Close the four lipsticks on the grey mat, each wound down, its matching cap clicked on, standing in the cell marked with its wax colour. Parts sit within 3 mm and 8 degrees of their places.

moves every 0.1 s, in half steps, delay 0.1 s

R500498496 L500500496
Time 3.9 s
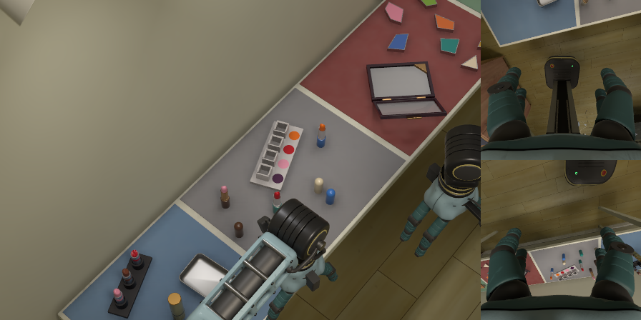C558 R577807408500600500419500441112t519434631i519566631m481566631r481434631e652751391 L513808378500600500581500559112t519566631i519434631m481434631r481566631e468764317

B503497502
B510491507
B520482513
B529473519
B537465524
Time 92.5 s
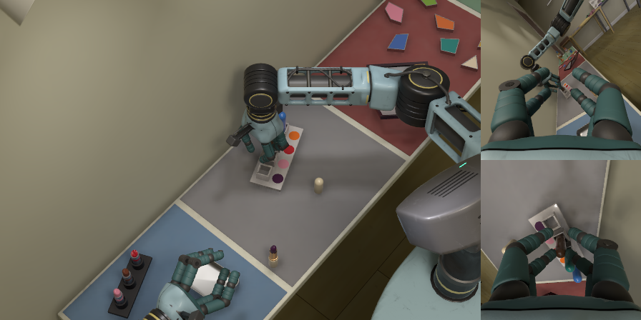C558 R500856480501600501432500573021t519482631i519518631m481513629r481486629e576801472 L480820395567500574552571453032t519524631i519476631m481476630r481524631e472803285

R504486500 L502498500
R502488498
hold
hold
hold
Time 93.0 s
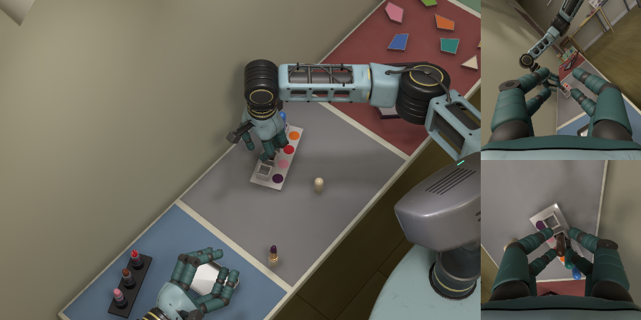C558 R500854480500600500432500573021t519482631i519518631m481513630r481487630e576801473 L480820395567500574552571453032t519524631i519476631m481476630r481524631e472802285

hold
R504502500
R504504500
R504508500
R502508500
hold
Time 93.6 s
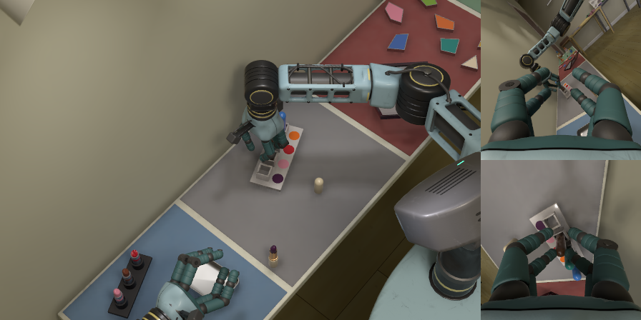C558 R500855480500600500432500573021t519482631i519519631m481513630r481487630e576801473 L480820395567500574552571453032t519524631i519476631m481476630r481524631e472802285

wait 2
Rm500492497r500508497
R504498500m500501500r500499500
R504490498t500498500i500502500m500502500r500498500
R504476490500494500500t500495500i500505500m500504500r500496500
R505462470500480500500t500496500i500504500
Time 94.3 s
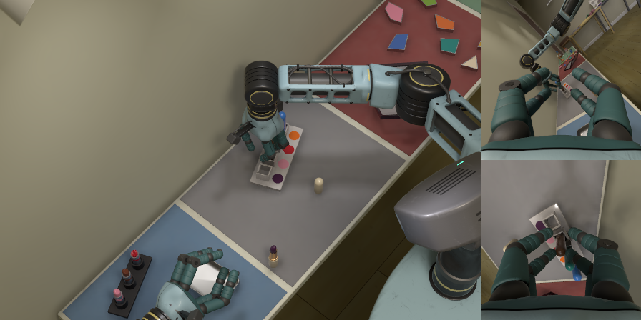C558 R500854480501600500431500573024t519480631i519520631m481515630r481484630e577801473 L480820395567500574552571453032t519524631i519476631m481476630r481524631e472802285

R508454442500462500500m500505500r500496500
R513462405500436500500m500505501r500496501
R518478373500414500500
R521492351500396500500r500497501e492502496
R524498341498388500500e484500493
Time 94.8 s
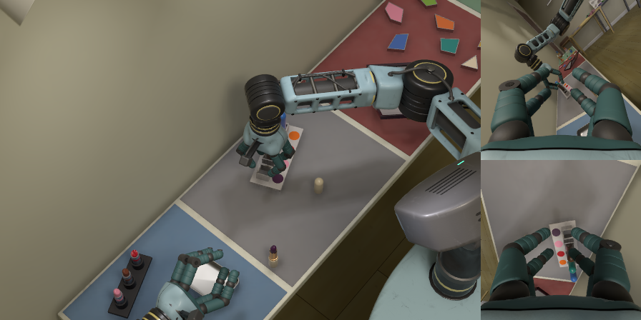C558 R502847460500600501406499534029t519477631i519523631m481521631r481479631e577800473 L480820395567500574552571453032t519524631i519476631m481476630r481524631e472802285

R524500337498382498500m500501500
R526500339498382498500
R525500349498388498500
R521500363498398498500
R516504391498416498500
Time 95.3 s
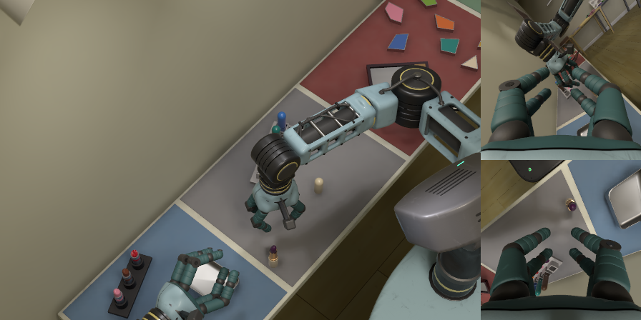C558 R506847428500600501410500456029t519477631i519523631m481522631r481478631e570801469 L480820395567500574552571453032t519524631i519476631m481476630r481524631e472802285

R513506421498438500500
R510508454498464500500
R507506478498482500500
R504504492
hold
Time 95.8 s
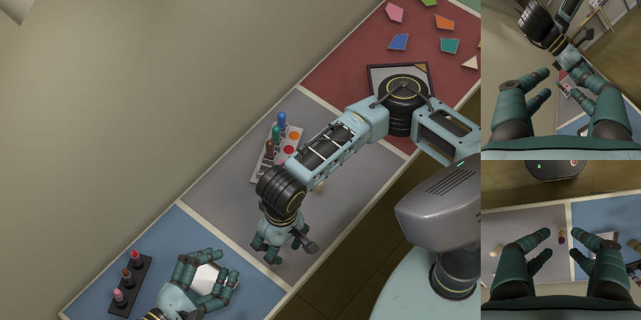C558 R508849418500600501427500432029t519477631i519523631m481522631r481478631e566802466 L480820395567500574552571453032t519524631i519476631m481476630r481524631e472802285

hold
hold
R502510500
R502526500
R502548500
R504564500
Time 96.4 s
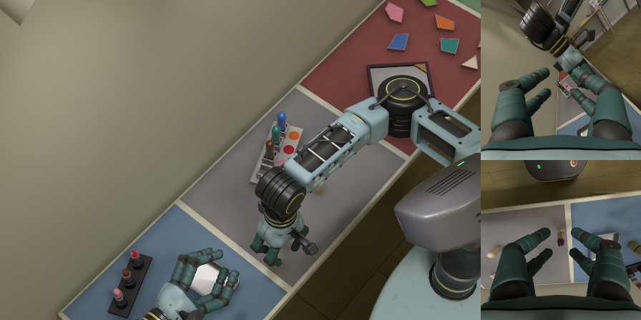C558 R507851418500600500427500432029t519477631i519523631m481522631r481478631e566803466 L480820395567500574552571453032t519524631i519476631m481476630r481524631e472802285

R504562500
R504550502
R502530500
hold
R502504500
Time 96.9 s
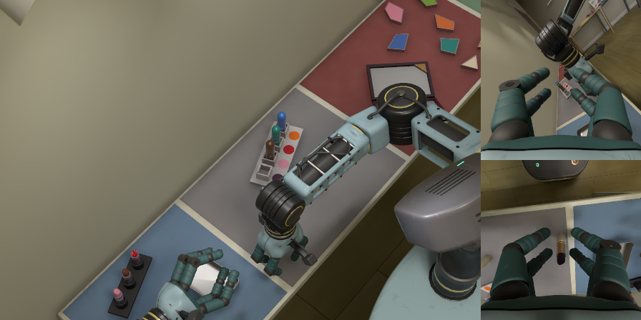C558 R508862418500600500427500432029t519477631i519523631m481522631r481478631e567807465 L480820395567500574552571453032t519524631i519476631m481476630r481524631e472802285

hold
hold
Rt500504500i500496500m500489499r500511499
Rm500485497r500515497
Rm500485496r500515496
Rm500485495r500515495
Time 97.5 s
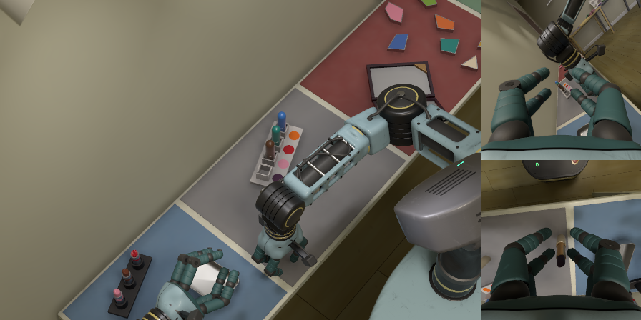C558 R508862418500600500427500432023t519481631i519520631m481514630r481486630e567808465 L480820395567500574552571453032t519524631i519476631m481476630r481524631e472802285

Rm500484493r500516493
hold
hold
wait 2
R504486500498500502500
R504470502496498504500
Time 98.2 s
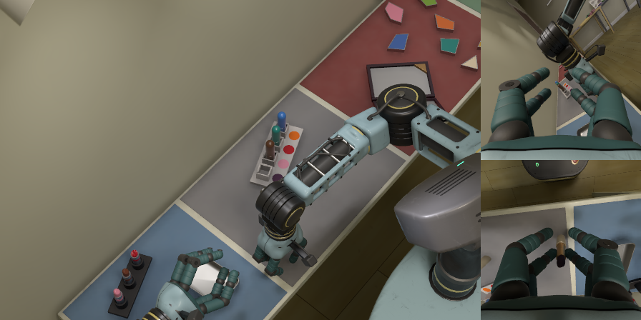C558 R508862418500600500427500432021t519481631i519519631m481513630r481487630e568807466 L480820395567500574552571453032t519524631i519476631m481476630r481524631e472802285

R508442508488492510500e525474525
R510414514479484521500e551474540
R517386523465472535500e588474555
R523368531456464550500
R525366537452458562500
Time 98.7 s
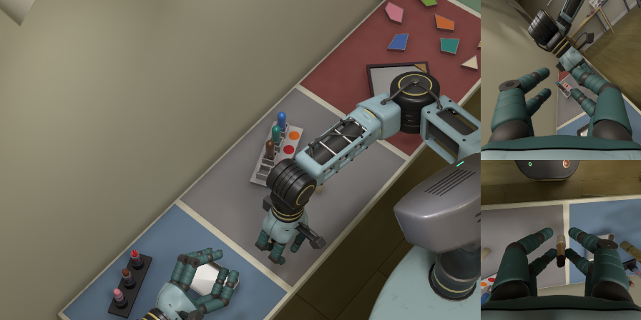C558 R509847420487598486436480426021t519481631i519519631m481513630r481487630e580803474 L480820395567500574552571453032t519524631i519476631m481476630r481524631e472802285

R527376539450456572500
R525404539453458580500
R523436539453460584500 L504500502
R519470537457466590500 L512500512
R515494537459470591500 L525498527
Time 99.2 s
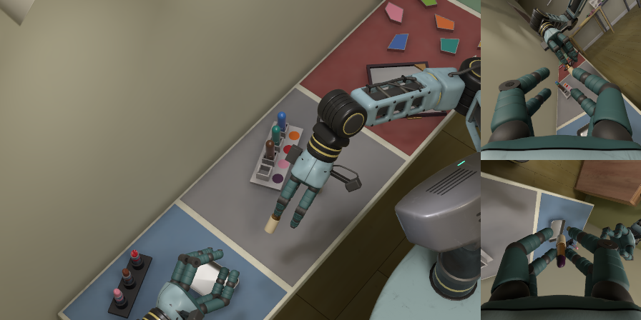C558 R513825426452569446483432429021t519481631i519519631m481513630r481487630e613808477 L480820395567500574552571453032t519524631i519476631m481476630r481524631e472803285

R513510536463478593500 L548498548
R509518534465486591500 L566498570
R507520530471494581500 L583498591
R505518524476498567500 L594498603
R503512516484500547500e509556462 L594498601
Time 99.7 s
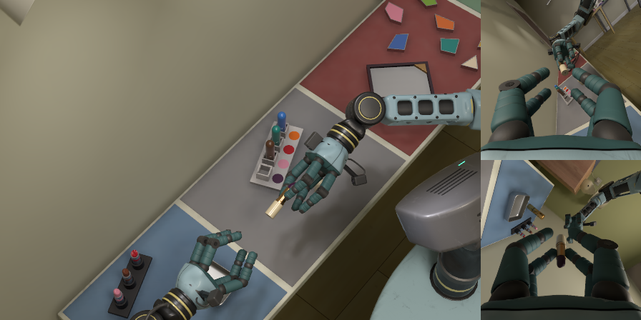C558 R515826432434516426540424448021t519481631i519519631m481513630r481487630e628822467 L492820408567500574552571452032t519524631i519476631m481476630r481524631e469812295

R502506508489502528500e501534476 L585498589
R502502502494502514500 L564496566
L546498544
R502500498500500502500 L525498523
hold
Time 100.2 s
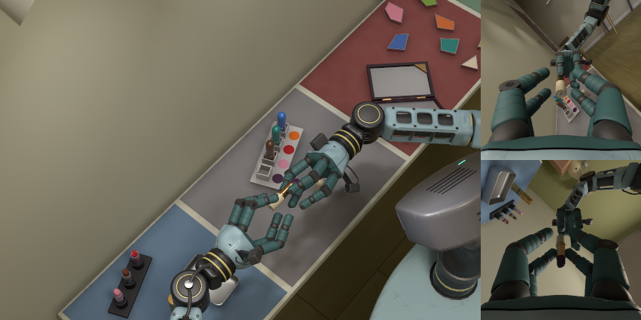C558 R515826434433500426552429453021t519481631i519519631m481513630r481487630e628826464 L506820424567500574552571453032t519524631i519476631m481476630r481524631e467819307

hold
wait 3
R500500496 L500500498
hold
hold
L500500498
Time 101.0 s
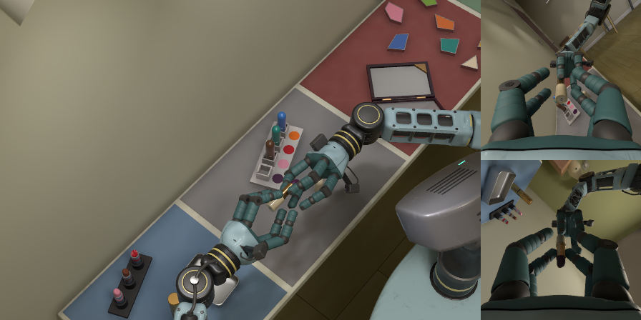C558 R515827433433500426552429452021t519481631i519519631m481513630r481487630e628826464 L507820424567500574552571453032t519524631i519476631m481476630r481524631e467819307

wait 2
Lt500494500i500506500m500508501r500493502
Lm500513498r500486498
Lm500513497r500486497
Lm500514496r500484495
Lm500515495r500484493
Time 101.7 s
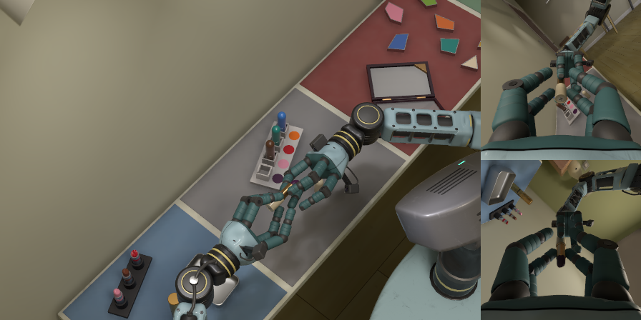C558 R515827433433500426552429452021t519481631i519519631m481513630r481487630e628826464 L507820424567500574552571453021t519518631i519481631m481484630r481516631e467819307

Lm500515494r500484493
hold
hold
hold
R502498498492500492500 L502500496508500508500
R504496496481500481500 L502502496519500519500
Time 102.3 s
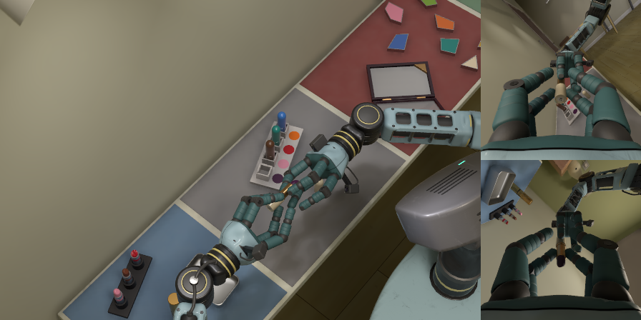C558 R515827433433500426552428453021t519481631i519519631m481513630r481487630e628826464 L507820424567500574552572453020t519518631i519482631m481485630r481515630e468819307

R506492494465500459500 L504506494537500541500
R506486494446500440500 L506510494554500560500
R506482494427500419500e504484508 L508514494571500582500
R506478496415500405500e502494504 L506518496583500595500
R504478498408500397500e500494504 L502520498592500603500
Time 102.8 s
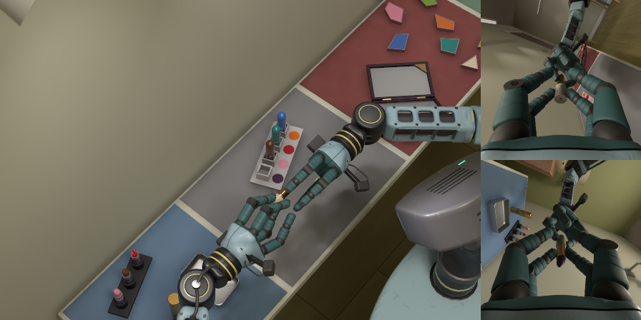C558 R515824432433500426513401488021t519481631i519519631m481513630r481487630e629823466 L507822424567500574513598488020t519518631i519482631m481485630r481515630e471824306

R500478500406500395500e496494506 L498522500596500605500
R496478504404500395500e492496506 L494520502596500607500
R492480506402500393500e488500504 L492520506596498607500
R490482508402500393500e486500504 L490516508596498607500
R488486510404500393500e484498507 L488512510596500607500
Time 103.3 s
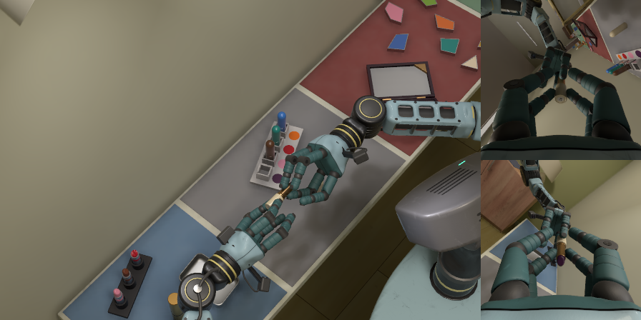C558 R514820433433500426444434551021t519481631i519519631m481513630r481487630e628823467 L506827425567500574444566551020t519518631i519482631m481485630r481515630e478834308

R486490512404500393500e482498507 L486508512596500607500
R484494513404500393500e480500507 L484504513596500607500
R485498515404500393500e480502505 L484500513596498607500
R484504513404500393500e482506503 L484494513596498607500
R486508512404500393500e484504503 L486490512596498607500
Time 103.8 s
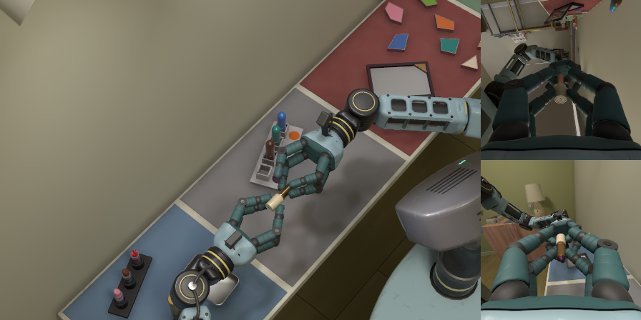C558 R511819436433500426429531563021t519481631i519519631m481513630r481487630e624823468 L503828428567500574430469564020t519518631i519482631m481485630r481515630e484841314

R488512510404500391500e486504502 L486486510596500609500
R490516508404500391500e488506500 L488482508596500607500
R492518506404502391500e490510496 L492478506598500607500
R496520502404502393500e494510496 L496476502598500607500
R500522500404500393500e498508496 L500476500598500607500
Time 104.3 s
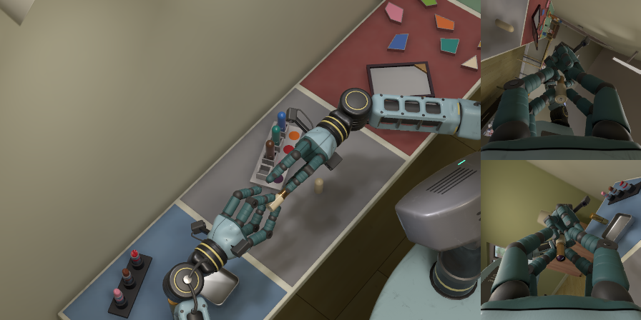C558 R509822438433500426484598514021t519481631i519519631m481513630r481487630e621824468 L501824430568500574485402514020t519518631i519482631m481485630r481515630e488845319

R504522496404500393500e500508494 L502476496596498607500
R506520494406500393500e504502496 L506476494596500605500
R508518492412500401500e506502496 L508480492587500597500
R510514492423500413500e508496502 L510484490579500587500
R510510492442500434500 L510488492560500566500
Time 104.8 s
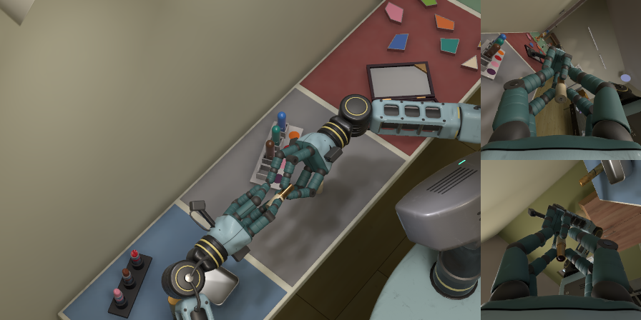C558 R510827438433500426551572453021t519481631i519519631m481513630r481487630e623825467 L502820429567500574552428454020t519518631i519482631m481485630r481515630e492847322

R508506494460500455500 L506492494542500545500
R504502496477500475500 L504496496523500525500
L502498496
hold
hold
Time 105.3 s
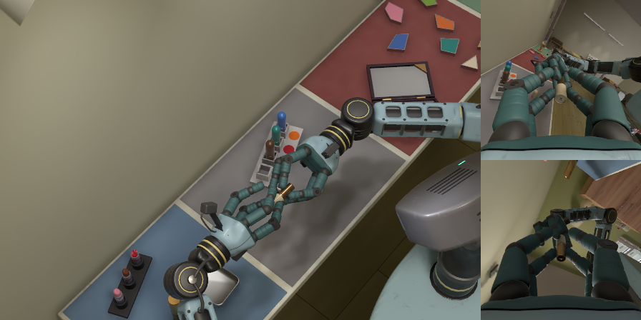C558 R510827437433500426564550441021t519481631i519519631m481513630r481487630e623824468 L502819428567500574564450442020t519518631i519482631m481485630r481515630e493848322

hold
Lm500507497r500492497
Lm500501500r500501500
Lt500502500i500498500m500498500r500502500
L498500496t500505500i500495500m500496500r500504500
L489500484t500506500i500494500m500493500r500506500
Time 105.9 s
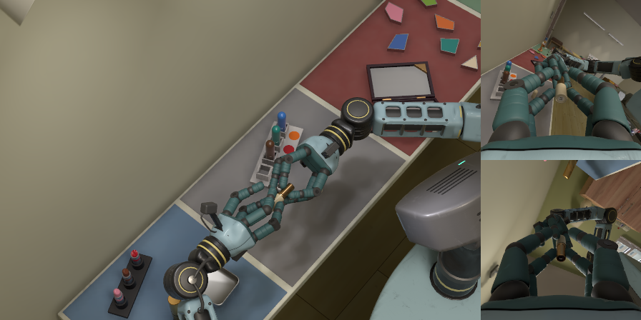C558 R510827437433500426564550441021t519481631i519519631m481513630r481487630e623824468 L502819428567500574564450442023t519520631i519480631m481483631r481518631e493848322

R502498498502500500500 L477498471m500493500r500506500
R500496502508500502500 L456498446
R500492510518498505500 L437498426
R497484524538496511500 L427500417
R495474540559494518500 L431498420
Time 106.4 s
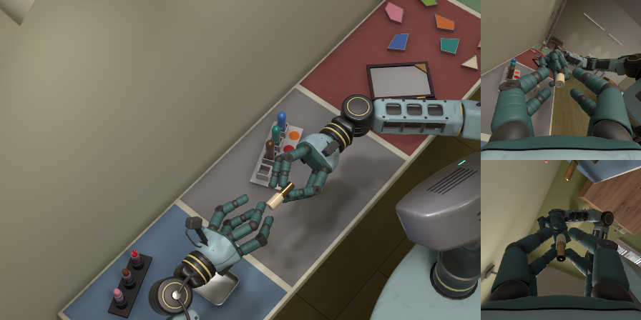C558 R510827439433505426563557447021t519481631i519519631m481513630r481487630e623822469 L493819418567500574565450442032t519524631i519476631m481476631r481523631e492846315

R490462554583488525500 L446498438
R488454564601480530500 L464498457
R484450567613470532500 L481500477
R482452565615460530500
R478464559613450528500
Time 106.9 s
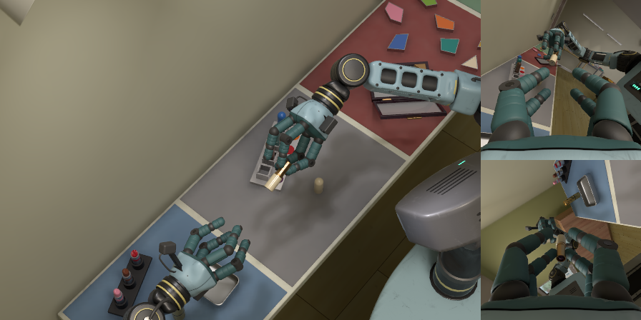C558 R508819452440543432551586509021t519481631i519519631m481513630r481487630e614812476 L485819409567500574564450442032t519524631i519476631m481476631r481524631e491845310

R476482551611440524500
R474508545607432518500
R473530539602424512500
R473550533596416507500e410464497
R473566529590408501500e414468491
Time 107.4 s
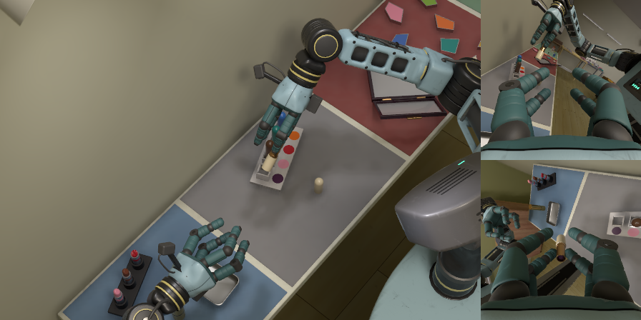C558 R503822462461581455515553583021t519481631i519519631m481513630r481487630e596803478 L485819409567500574564450442032t519524631i519476631m481476631r481524631e491845310

R475576525584402495500e413474485
R475584523578400487500e415478479
R479590521567402482500e419484475
R483594519557408478500
R489592516543424478500
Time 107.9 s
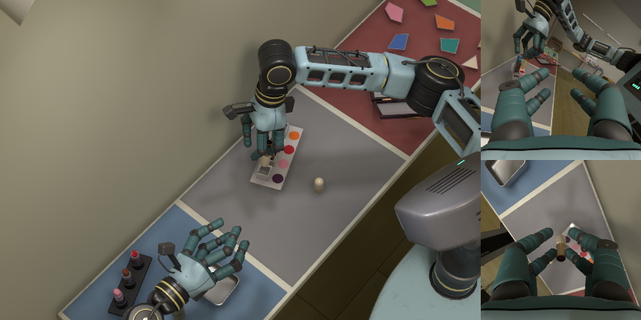C558 R498839469490599487453506588021t519481631i519519631m481513630r481487630e579799474 L485819409567500574564450442032t519524631i519476631m481476631r481524631e491844310

R492582510529444483500
R498562506518466487500
R500542502
R502522498
hold
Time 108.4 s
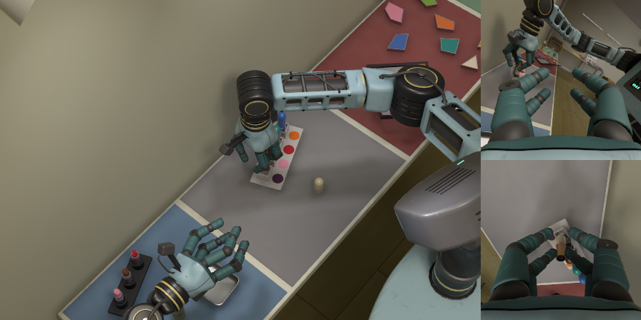C558 R497852471500600500432500573021t519481631i519519631m481513630r481487630e573801471 L485819409567500574564450442032t519524631i519476631m481476631r481524631e491844310

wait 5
L504498500
hold
hold
hold
R502504500
R504508500
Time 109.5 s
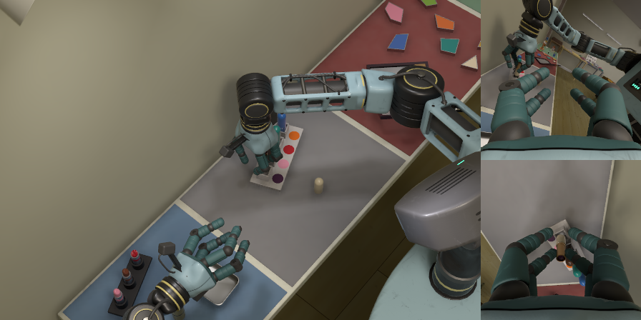C558 R497852470500600500432500573021t519481631i519519631m481513630r481487630e573801471 L485819409567500574564450442032t519524631i519476631m481476631r481524631e491844310

R504518500
R504524500
R502530500
R502532498
R502526498
